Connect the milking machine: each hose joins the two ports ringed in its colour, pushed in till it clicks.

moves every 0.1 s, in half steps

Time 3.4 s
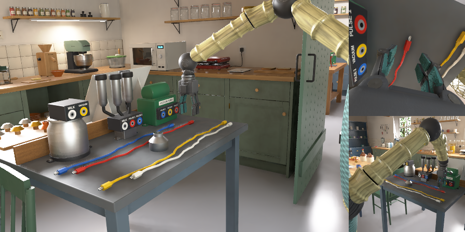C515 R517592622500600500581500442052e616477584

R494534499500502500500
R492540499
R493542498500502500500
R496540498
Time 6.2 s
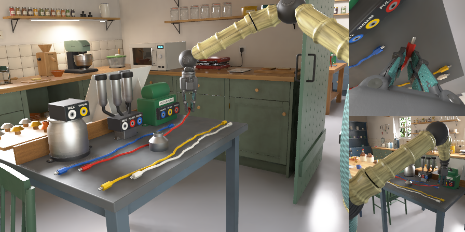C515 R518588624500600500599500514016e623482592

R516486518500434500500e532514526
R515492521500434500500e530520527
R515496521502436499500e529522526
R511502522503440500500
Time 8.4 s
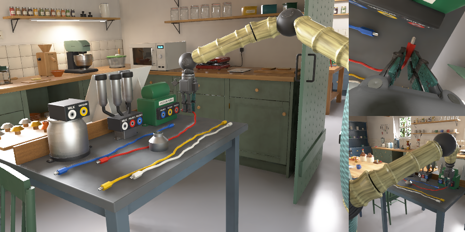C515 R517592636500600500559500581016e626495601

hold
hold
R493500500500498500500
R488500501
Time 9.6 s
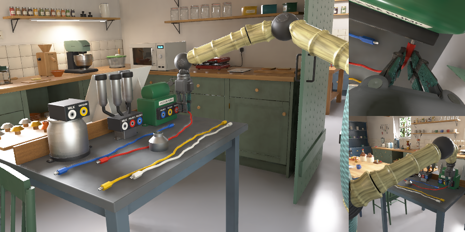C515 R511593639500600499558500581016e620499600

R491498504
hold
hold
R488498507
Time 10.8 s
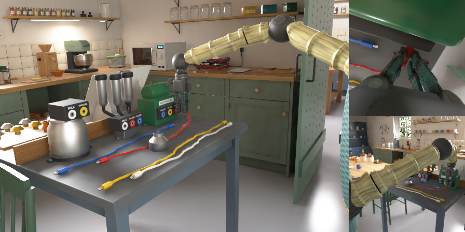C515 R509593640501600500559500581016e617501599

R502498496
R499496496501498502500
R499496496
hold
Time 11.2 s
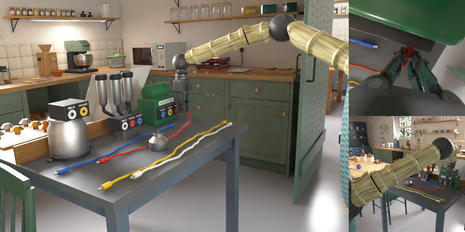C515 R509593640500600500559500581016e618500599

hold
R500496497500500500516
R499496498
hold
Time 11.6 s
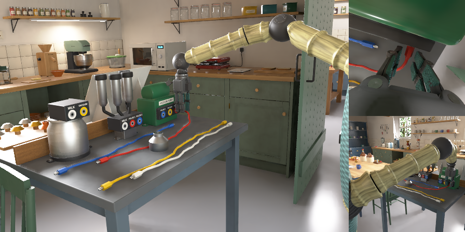C515 R509593640500600500559500581032e617500599

hold
hold
hold
hold
R504488495
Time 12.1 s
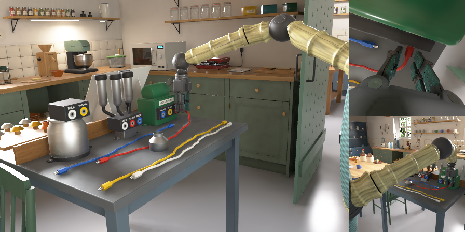C515 R509593640500600500559500581032e618500599

R509476488e517486503
R519460476
R530452463
R542452442500496500500
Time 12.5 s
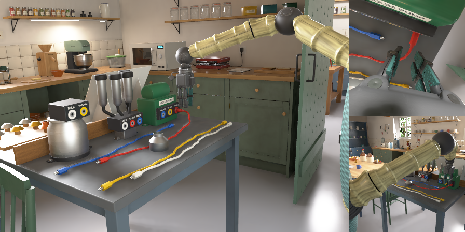C515 R515584634500600500558500581032e624493599

R549458424500490500500e563444498
R551468420499474498500e564456502
R549480424499458498500e558470504
R545488427499448498500e555478507
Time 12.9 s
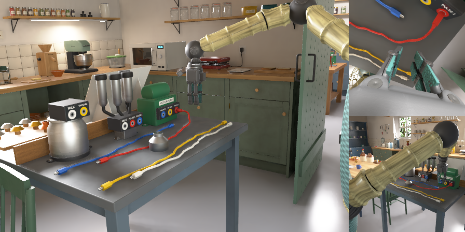C515 R525578618499600501538500592032e637483599

R544490425499444498500e550486508
R546488424499444498500e549488509
R545490427499446498500e546492508
R542492432499448498500e540494508
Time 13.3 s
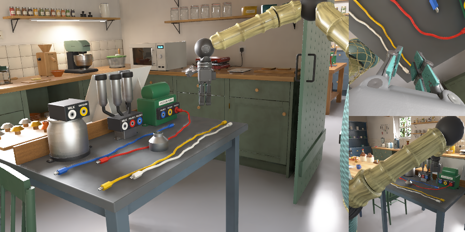C515 R535576602500600501498499600032e648480601

R538494437499454498500e535498507
R533494443499464498500e531496505
R529494451499476498500e524494502
R521494465499488498500
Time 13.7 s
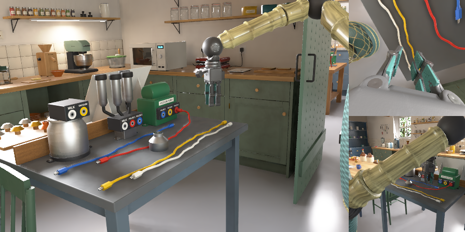C515 R542575591500600500474500597032e655478602

R513498478
R504498489
R500500497500500500500
hold
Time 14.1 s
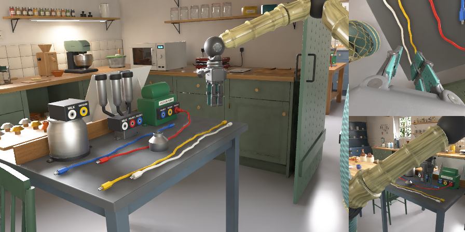C515 R543575589500600500474500597032e657477601

hold
B500500501
B500500507
B500500519
R498498497 B500500533
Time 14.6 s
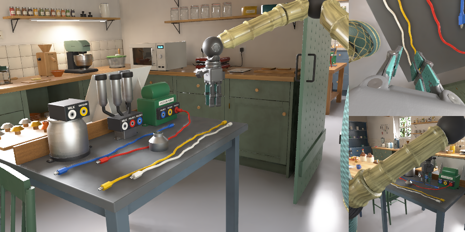C515 R540575586500600500471500596032e653478601

B500500545
R496500495500498500500 B500500556
R498500497 B500500564
R498500497 B500500571
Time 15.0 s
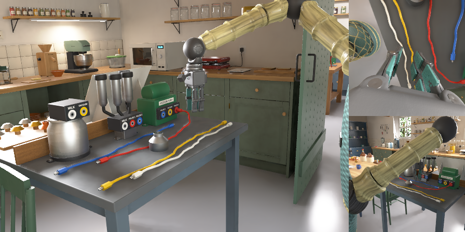C515 R517575564500600500456500590032e626478598

B500500574
B500500575
B500500573
B500500568
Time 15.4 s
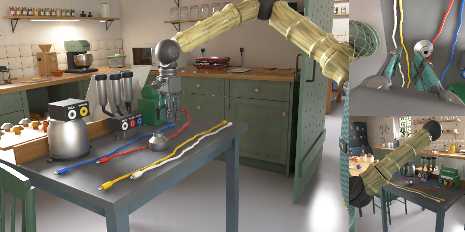C515 R493575529500600500437500577032e592478586

B500500561
B500500551
R501498502 B500500540
B500500527
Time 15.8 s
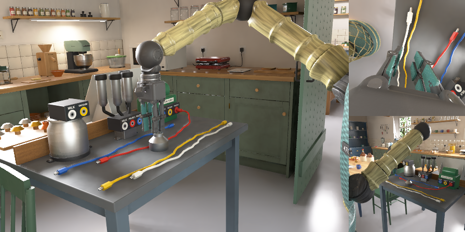C515 R481575501500600500425500566032e569477573

B500500513
R502500503
hold
hold
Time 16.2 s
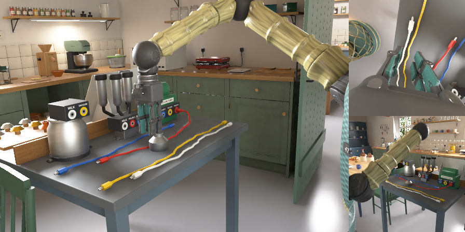C515 R480575497500600500424500565032e566478571

hold
R488504504
R474510512
R454518522
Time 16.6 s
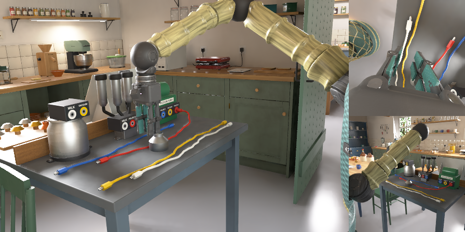C515 R477575498500600500424500565032e565478571

R438526531
R418534541e457540489
R403538547500500500512e449550485
R397544549e447550479
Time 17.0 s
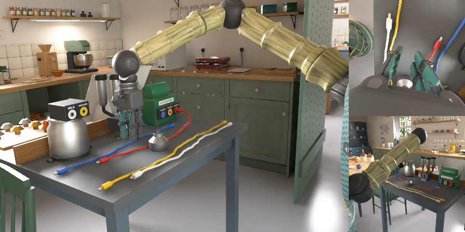C515 R460582507501600500424501565034e556486568

R403546547e448550476
R421542538e456544478
R441538528e465538483
R463532517
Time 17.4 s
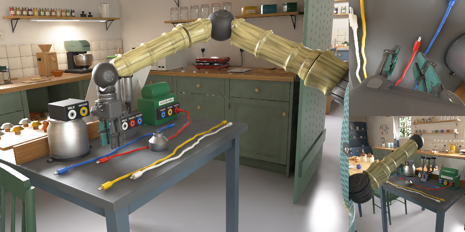C515 R443592515501600499424501565044e546497563

R479526508
R491518502
R499510498
R502504499
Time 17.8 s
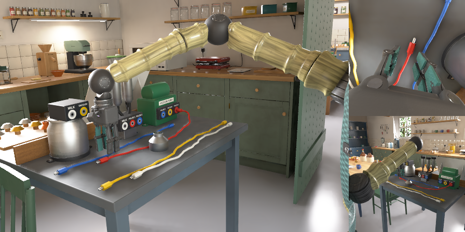C515 R440596516501600500424501565044e544499562

hold
hold
R500500500
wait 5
R500498497
hold
hold
hold
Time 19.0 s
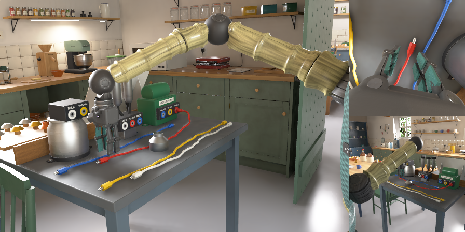C515 R440597516500600500424500565044e544499562

R500508503501500502488
R498518507501502502500
R496528508
R496534505500502500500
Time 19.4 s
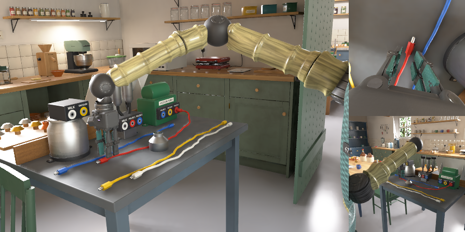C515 R439601518500600500424500565032e543500562

R500530503
R500518500e496516505
R500508500e499510506
hold
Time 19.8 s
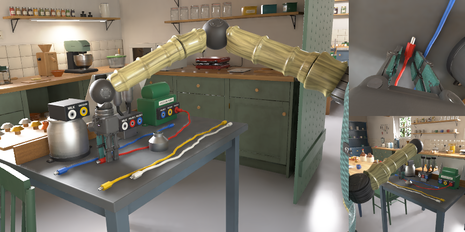C515 R439605518500600500425500566032e542503562

hold
R500500497500500500468
hold
hold
hold
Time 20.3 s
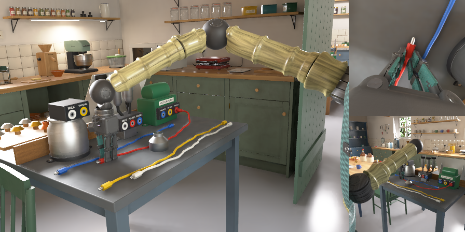C515 R439605518500600500425500566016e542503562

hold
hold
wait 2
R504486502
R508472507
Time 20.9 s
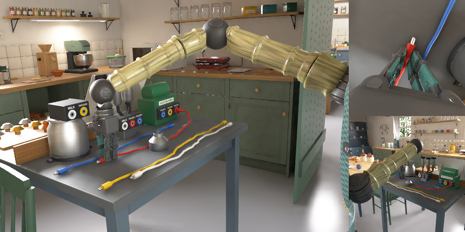C515 R439604518500600500425500566016e543503563

R517458520
R529450536500502500500
R541454552500508500500
R548464562500518500500e555478551
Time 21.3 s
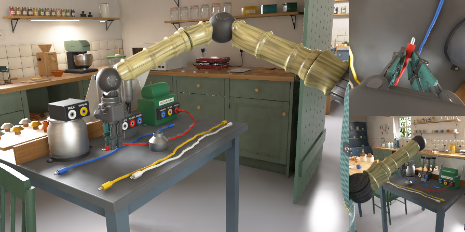C515 R445595526499600500427499568016e551497569

R546474556499536498500e550482545
R542482551499552498500e544478532
R539486546500560497500e539478526
R538486549500562497500e539480526
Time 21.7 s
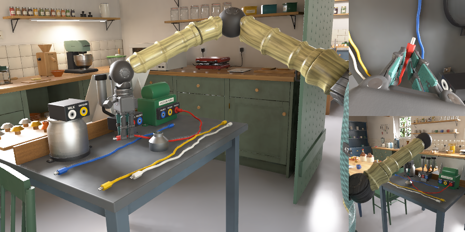C515 R454591538499600500454500589016e561492578

R537486547499562498500e539478523
R537488547500562500500e540478520
R537490547502562499500e541478519
R536488545500562500500e537480517
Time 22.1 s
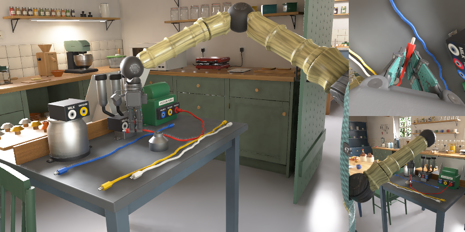C515 R462588549499600500500500600016e570488583

R534490547499562498500e537482517
R534492549499560498500e536482515
R530494547502554499500e532484513
R526496545502546499500
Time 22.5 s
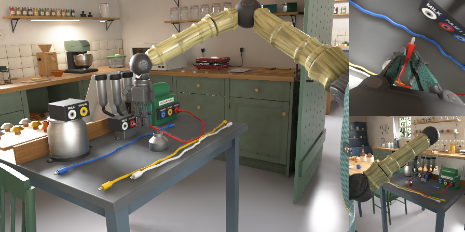C515 R469586559499600500543500590016e578484587

R517504547500534500500
R505508544500522500500
R494514532
R487514520
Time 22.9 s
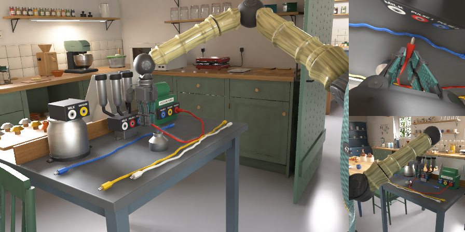C515 R471588568500600500559500581016e581484589

R487512510
R492506503
R497502502
hold
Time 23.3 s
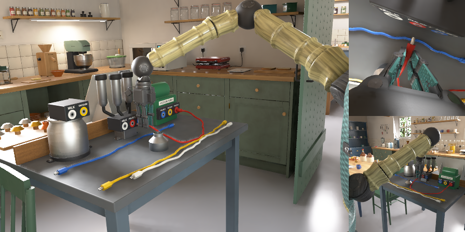C515 R469590570500600500559500581016e579486588

hold
R499498496
hold
hold
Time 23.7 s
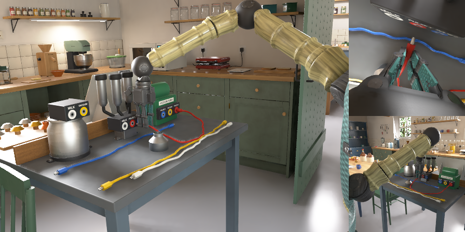C515 R469590570500600500559500581016e579486588

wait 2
R503500500
R500500503
R492500506500502500500
R484500509e490512500
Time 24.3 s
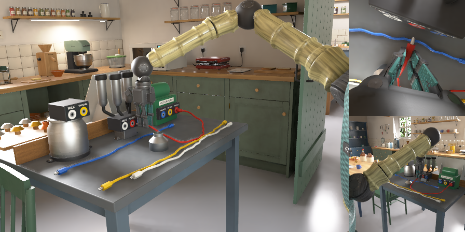C515 R468590571500600500559500581016e578486588

R483500510
R484498512
R484496509
R488498507500500500500
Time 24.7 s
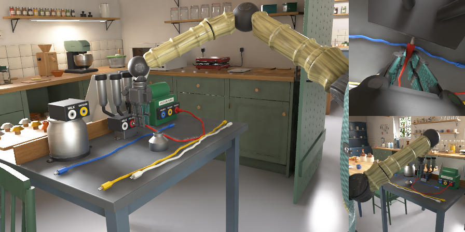C515 R464590573500600500559500581016e576488588

R489500508
R492500509
hold
R495500506
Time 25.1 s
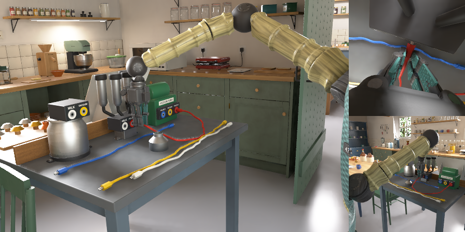C515 R463590574501600499559500581016e574489587

hold
hold
R488500511
R482500516502500503500
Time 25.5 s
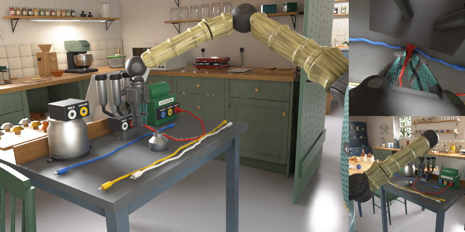C515 R462590574501600499559500581016e574489587

R475500521
R471500524505502506500
R472500523
R480500517
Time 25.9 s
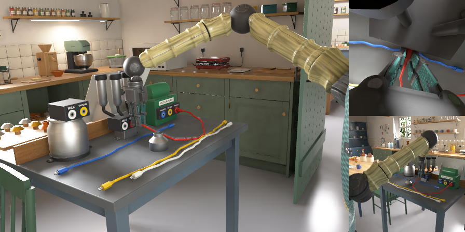C515 R461590576501600499559500581016e572490586

R492500509504500505500
R501500502
R504500499502500503500
R506498498e509502508
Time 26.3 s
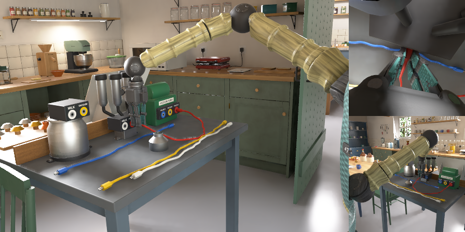C515 R461591576500600500559500581016e573489586

R506498498e508504507
hold
hold
hold
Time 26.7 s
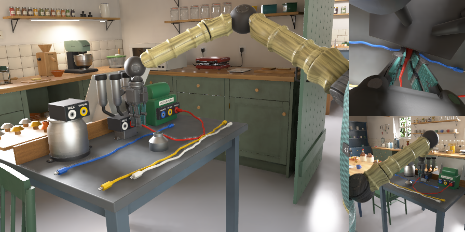C515 R461591576500600500559500581016e573490587

R504498499500502500516
R503498500
hold
R499500498
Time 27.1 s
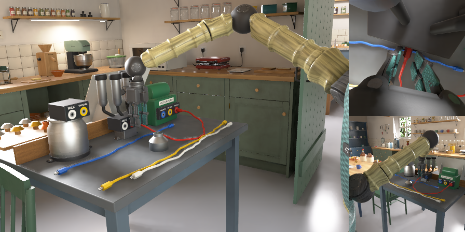C515 R461590576500600500559500580032e574490587

R498500497
hold
hold
R502498499
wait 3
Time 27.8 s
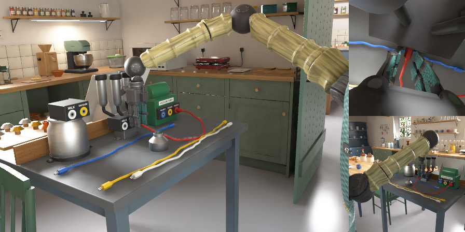C515 R461591576500600500559500580032e573490587

R507486500
R513474500
R526466505
R538466514500502500500
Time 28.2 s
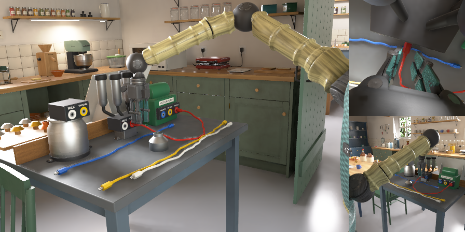C515 R464586576500600500560500580032e577487588

R545478524500514500500
R545490527500528500508e543490521
R541500529499544498500e536492518
R537504530499554498500e530488510
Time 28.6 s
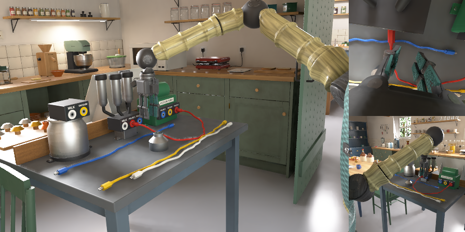C515 R473583582499600500575501567040e587485592

R537508533502558499500e528486507
R538512531500560497500
R537512533499562498500
R535514531500562500500e523484501
